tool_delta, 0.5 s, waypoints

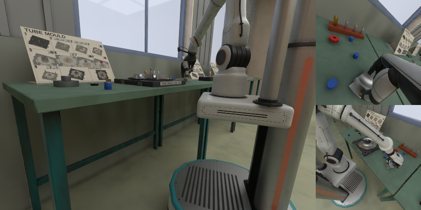R 221 37 1237, 0 100 -1, -11 1 99, 34, tips 21 28 177, 22 104 178, 8 61 105, -14 57 94, -30 55 85. Base. Camera 888, 1 21 98, 100 -3 0

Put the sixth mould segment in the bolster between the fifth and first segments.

R525485461499500502480t503537490i504464490m501500492r500500493l501501493
